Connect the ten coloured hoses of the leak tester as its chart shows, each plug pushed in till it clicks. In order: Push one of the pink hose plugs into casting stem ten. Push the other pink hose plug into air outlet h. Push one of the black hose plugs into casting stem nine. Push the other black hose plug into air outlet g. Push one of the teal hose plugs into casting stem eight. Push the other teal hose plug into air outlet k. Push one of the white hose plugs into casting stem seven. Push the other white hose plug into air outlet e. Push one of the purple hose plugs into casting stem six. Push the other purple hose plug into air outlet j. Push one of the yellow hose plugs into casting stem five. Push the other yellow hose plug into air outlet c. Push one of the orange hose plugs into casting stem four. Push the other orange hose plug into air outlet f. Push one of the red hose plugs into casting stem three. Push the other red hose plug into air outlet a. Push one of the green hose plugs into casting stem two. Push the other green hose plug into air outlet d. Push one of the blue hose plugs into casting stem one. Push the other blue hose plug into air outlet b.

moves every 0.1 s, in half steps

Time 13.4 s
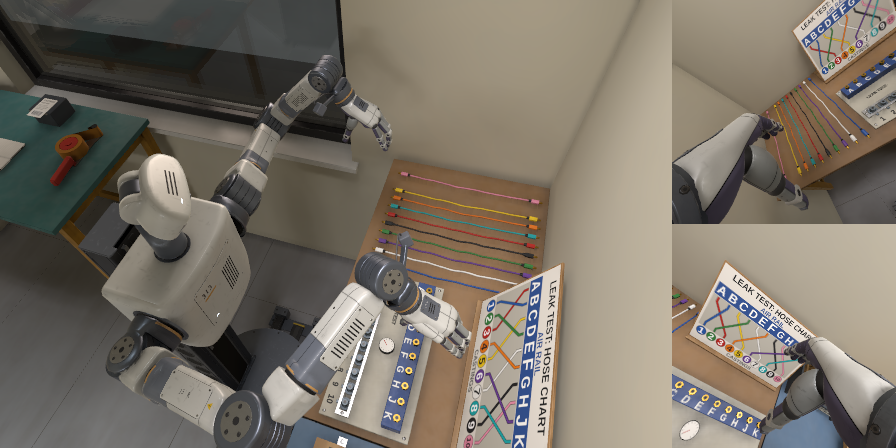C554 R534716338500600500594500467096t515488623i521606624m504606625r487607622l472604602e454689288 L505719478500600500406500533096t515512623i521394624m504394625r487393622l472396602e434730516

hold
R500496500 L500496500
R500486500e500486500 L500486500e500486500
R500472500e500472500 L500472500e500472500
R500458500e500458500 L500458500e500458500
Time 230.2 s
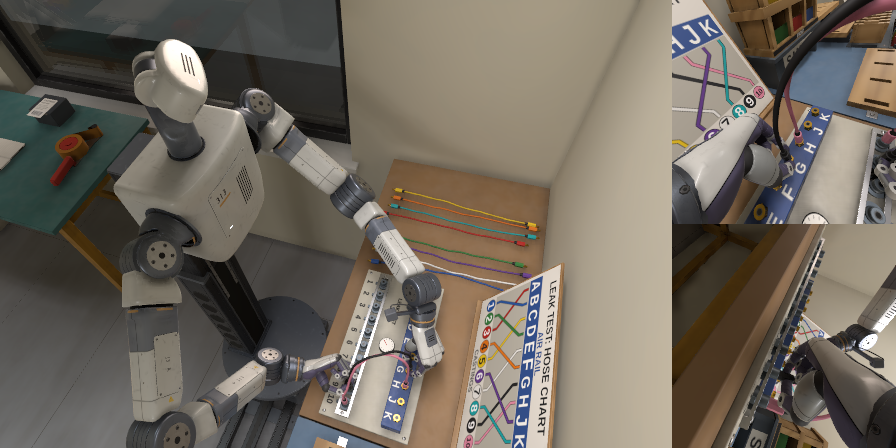C554 R489792330572533438566497575000t513538604i518560608m506545563r490543556l478542551e402722290 L526785341463591483449495586006t515468624i516438626m507455563r490457556l478459551e495735442

Lt500504500i499495499m500501503r500502506l500501503
Li499498499m500501508r500501505l501502506
L501500498m500500504
L501494498i500501500r500500502l500500503
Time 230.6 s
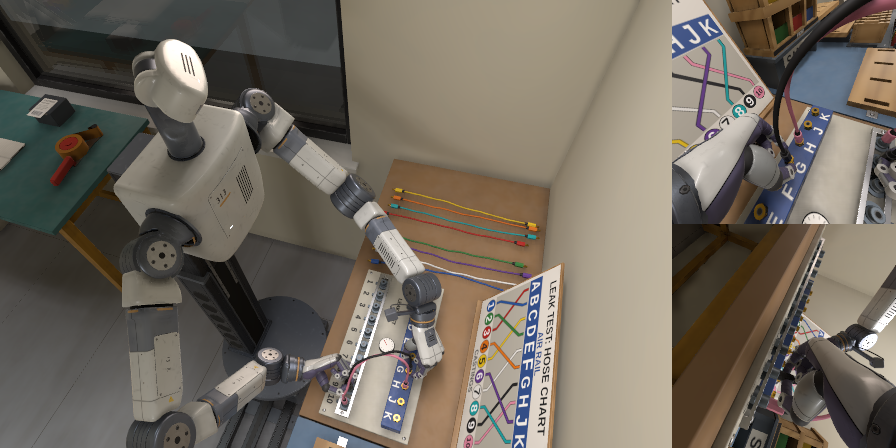C554 R489792331572533438566497575000t513538604i518560608m506545563r490543556l478542551e402722290 L526785341463591483449495586011t515471624i515434625m507457569r490459562l479461557e495735442

L501486498m500501504r500500502l500500502
L503484500r500500502l500500502
L503488500r500500502
L503494500m500499502
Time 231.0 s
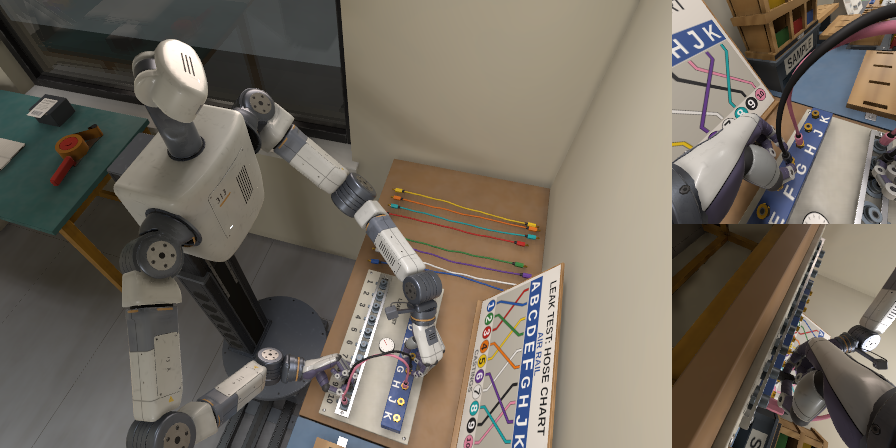C554 R489792331572533438566497575000t513538604i518560608m506545563r490543556l478542551e402722290 L527782341463591483449495586010t515472624i515435625m507458573r490459564l479461559e496735443

Lr500501501
Lr500501501
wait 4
L503502497
hold
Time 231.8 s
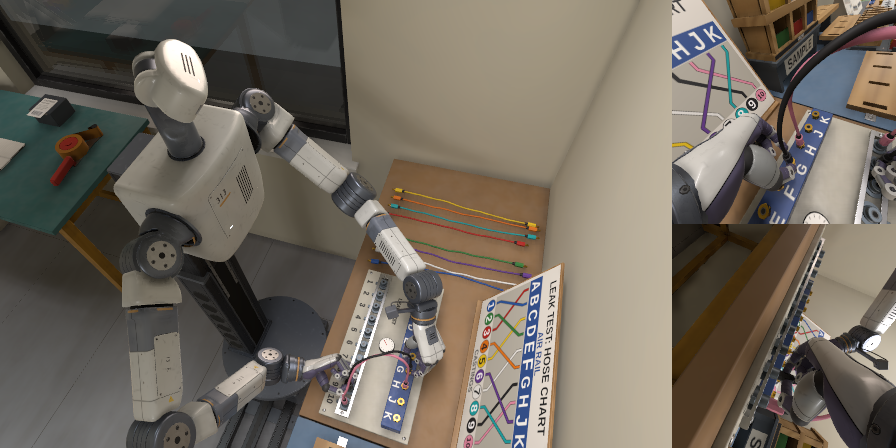C554 R489792331572533438566497575000t513538604i518560608m506545563r490543556l478542551e402722290 L527782341463591483449495586011t515472624i515435625m507457574r490460566l479461559e496734443

hold
hold
Lt500496500i500504500
hold
hold
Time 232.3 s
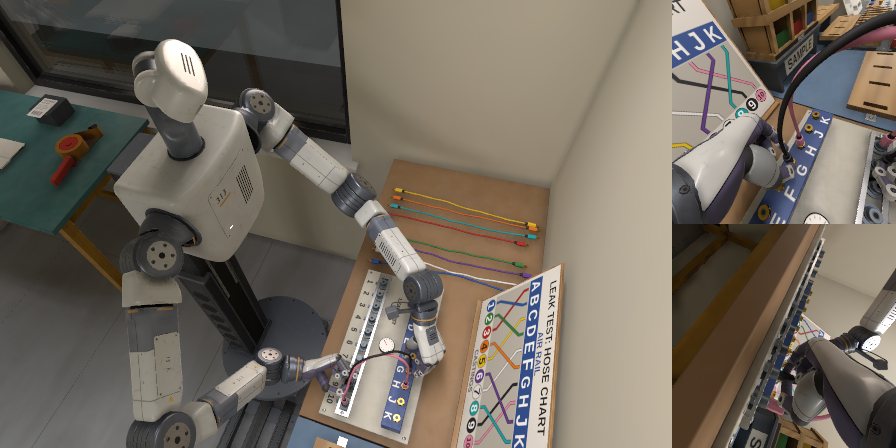C554 R489792331572533438566497575000t513538604i518560608m506545563r490543556l478542551e402722290 L527782340463591483449495586007t515469624i515437625m507457574r490460566l479461559e496734443

Lt500497500i500504500
Li500504500
Lt500497500
Lt500501500i500501500
Lt502486495i503515494m499500499r500500499l500500499
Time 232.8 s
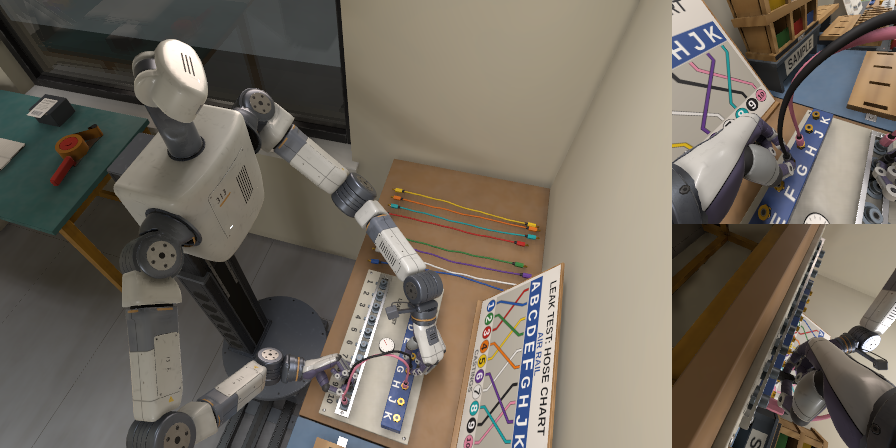C554 R489792331572533438566497575000t513538604i518560608m506545563r490543556l478542551e402722290 L527782340463591483449495586003t515467624i516440626m507457574r490460566l479461559e496734443

Lt504471488i506529486m500500497r500500497l500500497
Lt505462480i508537478l501500497
Lm500500497r500500497
Lt505463480m500500497r500500497l501499498
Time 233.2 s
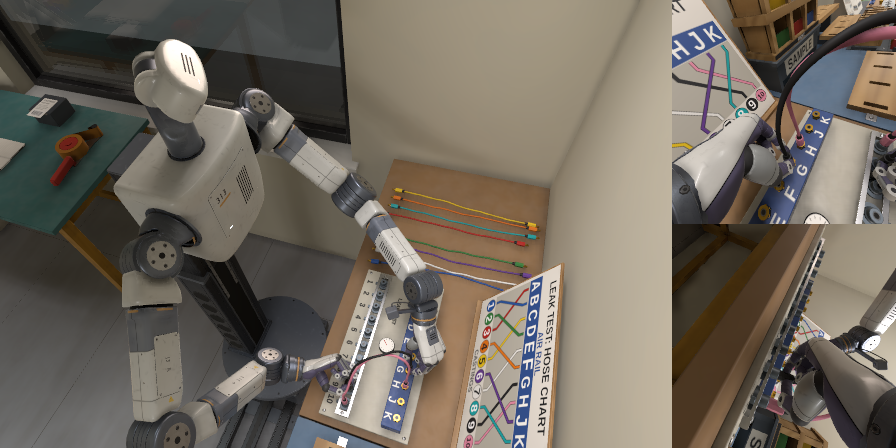C554 R489792331572533438566497575000t513538604i518560608m506545563r490543556l478542551e402722290 L527782340463591483449495586000t515464623i516442625m507457571r490460563l479461556e496734443

Lm500500497l500500498
Lm500500497r500500497l500500498
Lm500500497l500500498
Lm500500497r500499497l500499498
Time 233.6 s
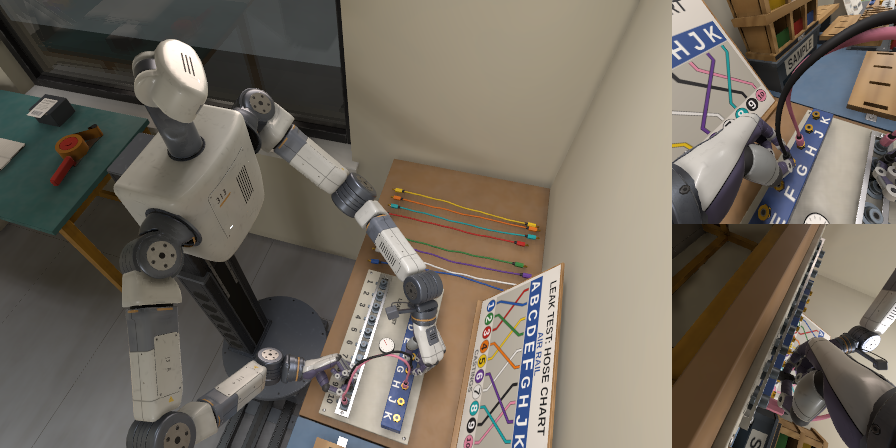C554 R489792331572533438566497575000t513538604i518560608m506545563r490543556l478542551e402722290 L527782340463591483449495586000t515464623i516442625m507456567r490460559l479460554e496734443

L498504499
L496508502m500500497l500499498
L494514500r499499498
L496520502
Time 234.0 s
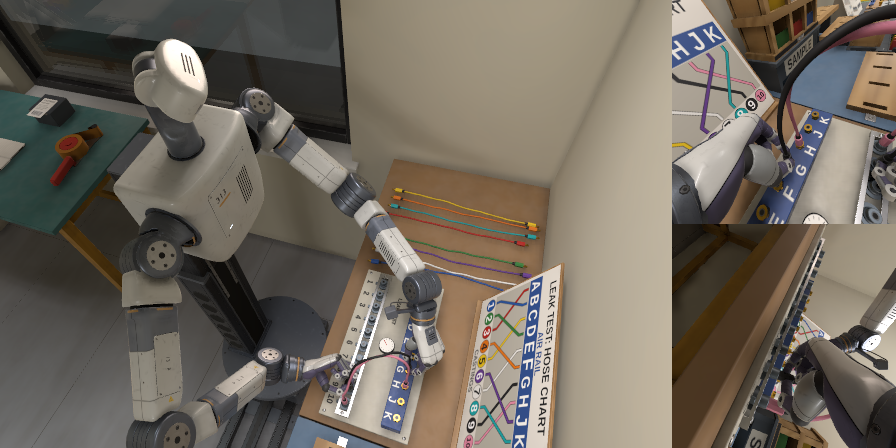C554 R489792331572533438566498575000t513538604i518560608m506545563r490543556l478542551e402722290 L526782340463591483449496586000t515464623i516442625m507456564r490459557l478459551e495735443

L497526503m500499499r500499499l500499499
L498530506
L496534505
L497534503
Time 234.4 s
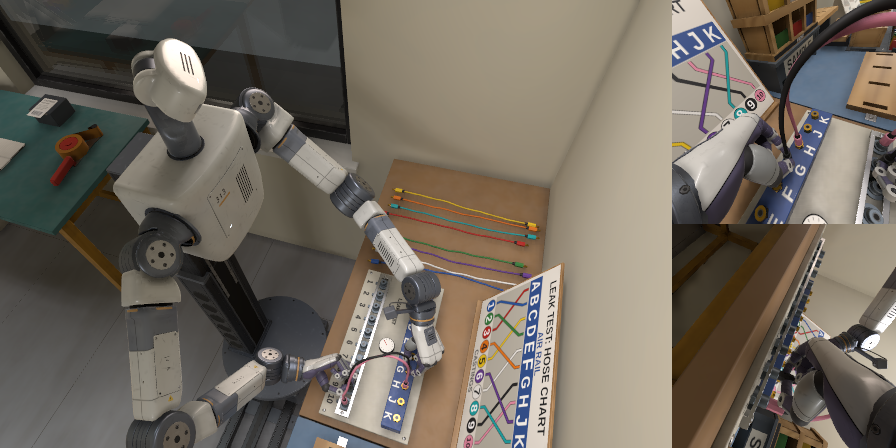C554 R489792331572532438566498575000t513538604i518560608m506545563r490543556l478542551e402722290 L526783340464591482449497586000t516464623i516442625m507455563r490458556l478458551e495735443

L496536505
L496536507
L498534509
L499532507
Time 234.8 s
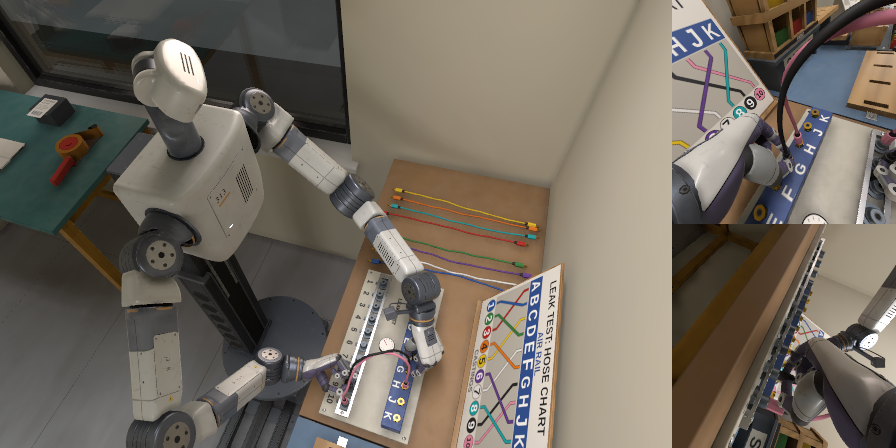C554 R489792331572532438566497575000t513538604i518560608m506545563r490543556l478542551e402722290 L526784340463591482449497586000t516464623i516442625m507455563r490458556l478458551e495736443

L499524504
L497520503
L497516503
L499508502
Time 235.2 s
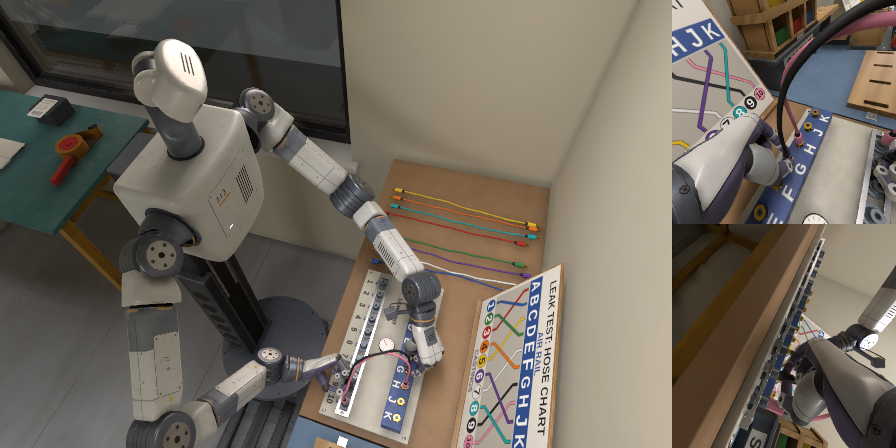C554 R489792331572532438566497575000t513538604i518560608m506545563r490543556l478542551e402722290 L526784340463591482449496586000t516464623i516442625m507455563r490458556l478458551e495735443

L499506502
L499506502
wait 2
Rt503513492i503483491 Lt502481492i503520491
Rt499500500i500499500 Lt501500500i500501500
Rt500498500i500502500 Lt500502500i500498500
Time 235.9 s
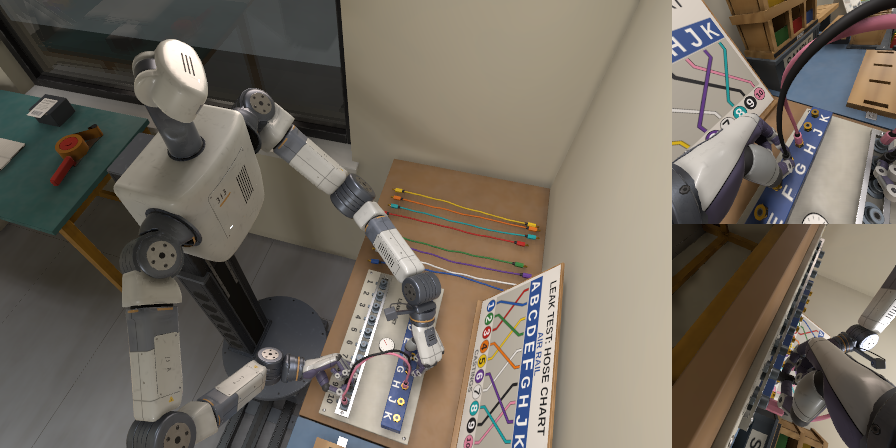C554 R489792331572533438566497575000t513537605i519560609m506545563r490543556l478542551e402722290 L526784340463591483449496586001t515464623i516441625m507455563r490458556l478458551e495735443

Rt500496501i499504500 Lt500504500i500496500
Rt502491501i499508499m500499503r500499502l500499501 L500506500t500504500
Rt503490502i499507499m500500506r500500504l501498505
Rt503494501i499505499m500500506r500498506l500499503 Lt500503500m500500501
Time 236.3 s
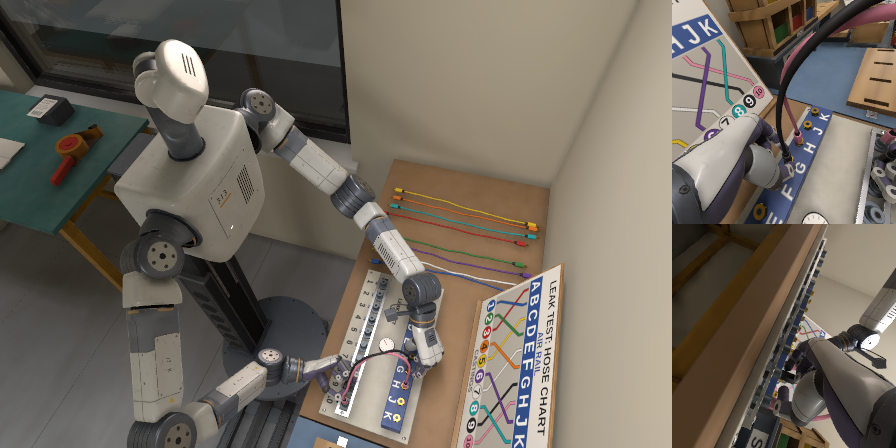C554 R489793330571533438566498575014t515527606i517568608m506544567r490542559l478540554e402722290 L526785341463591483449495586007t515469623i516437625m507455563r490458556l478458551e495735443

Ri500500499m500500506r500499503l501497504 Lm500499504r500502503l500501501
R495496506t502500500i500498500m500499505r500500502l501498503 L512494505t500502501i500499500m500501504r500502506l501502505
R484494515m500499504r500500502 L529482512m500501507l500502504
R471490527l500500502 L551464527498502499500m499501504l501502506
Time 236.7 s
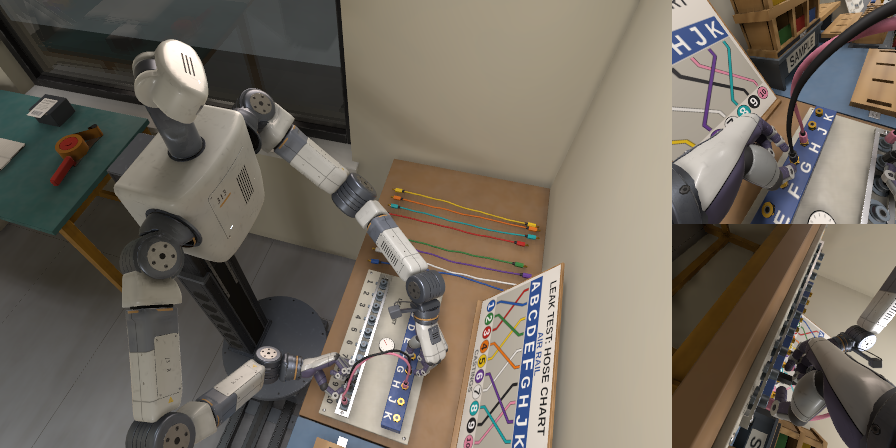C554 R487792332571533438566498575014t517526606i517567608m506543573r490541563l479538557e401722290 L530783342463591483449495586010t515471624i516436625m507456569r490460561l478460555e496734443

R460484542502500501500r500500502 L566444537498506496500m499499504r500500502
R465478555505498510500m500500501r500500502l500500501 L573436559497510495500m500500502r500500502l501500504
R484474563511494521500l500500501 L572442585497510495500i499500500m500500502r500500502l500500502
R504470568516492527500r500499501e527486494 L562460614498508496500m500500502r500500502
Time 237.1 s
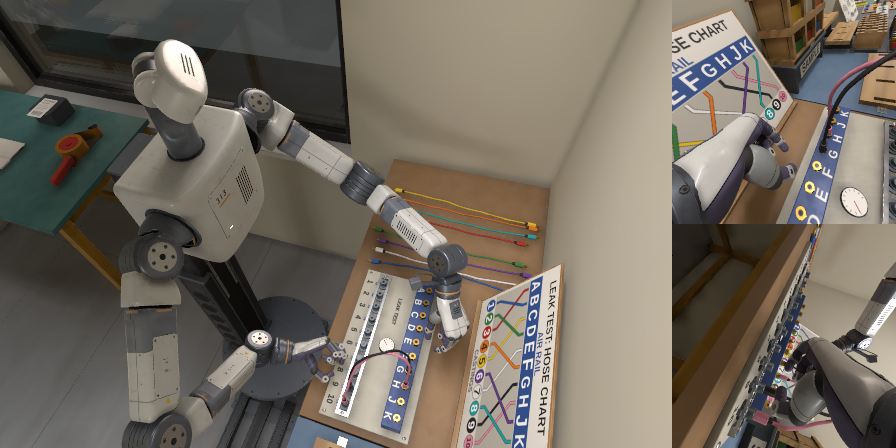C554 R482788343570542442564500577014t517527606i517567608m506543574r490541565l479538559e399723290 L543771355465592484454498589010t515471624i515435625m506456572r490460564l479461559e502730449

R514468571518490531500r500499501l500501501 L554478630m500500502r500500502e522500602
R516470573519490533500 L544492637m500500502
R517470571521490534500 L540496642500502500500
R517472571521490534500 L532496643500504497500
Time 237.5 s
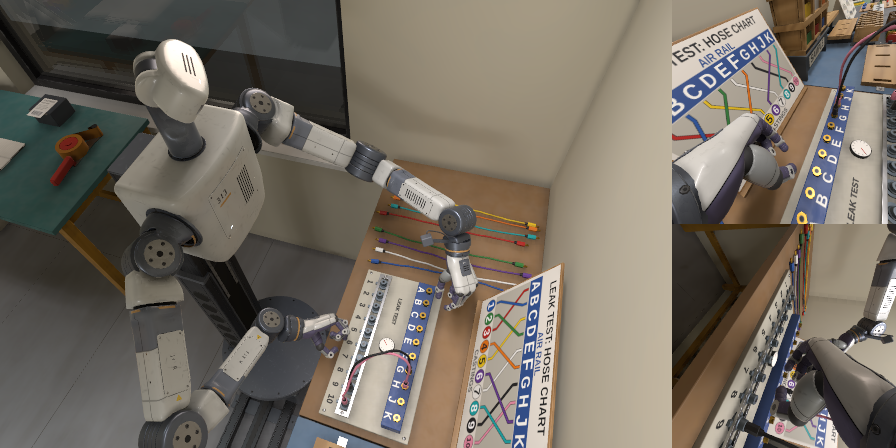C554 R484783357561563453559504581014t517527606i517567608m506543574r490540566l478539560e408720290 L552769382466593484456499590010t515471624i515435625m506456574r490460566l479461559e505730470

R517474568519490533500 L522496642500504494500
R519476570521490534500e577476509 L505498643498506490500
R519476570521490534500 L484498643496508486500
R519478570521490534500 L462502640496510480500
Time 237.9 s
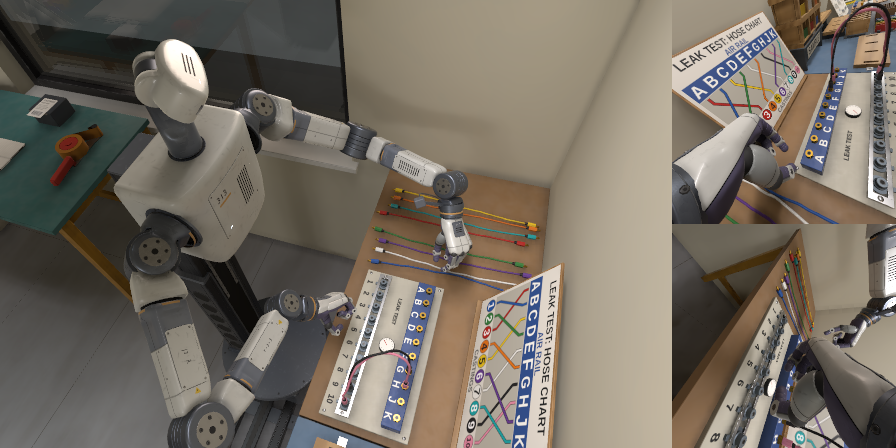C554 R488779371548581466552505585014t517527606i517567608m506543574r490540566l478539560e422716292 L552769410473595484459504591010t515471624i515435625m506456574r490460566l479461559e500732493

R516480570519490533500 L440504634494510476500
R517482568519490533500 L423506627493512472500e412482652
R519484570521490534500 L410506620491514468500
R518486564519492533500 L408508611491514468500
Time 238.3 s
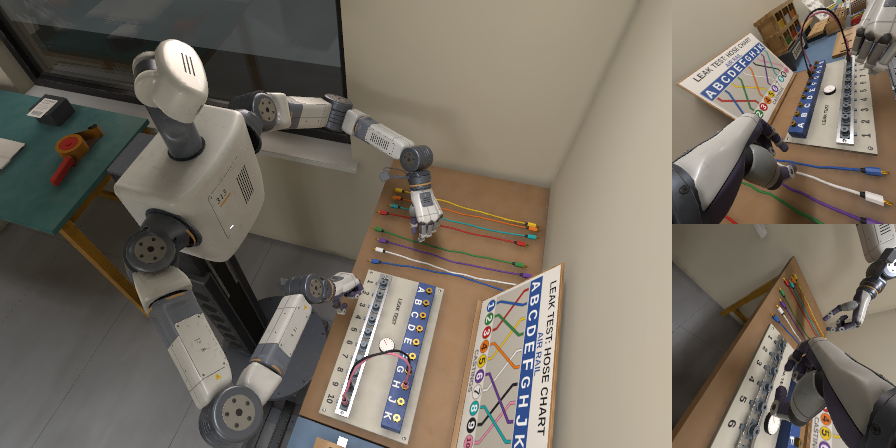C554 R490776385530593480545505589014t517527606i517567608m506543574r490540566l478539560e437711297 L537770434492598481469516594010t515471624i515435625m506456574r490460566l479461559e483729522

R517488560518492531500 L410508602492512469500
R515490553514492526500e556470530 L419506589494512473500e423398605
R511492539513494519500 L439504566496510480500e451402574
R509496524508496512500 L459504547498506487500
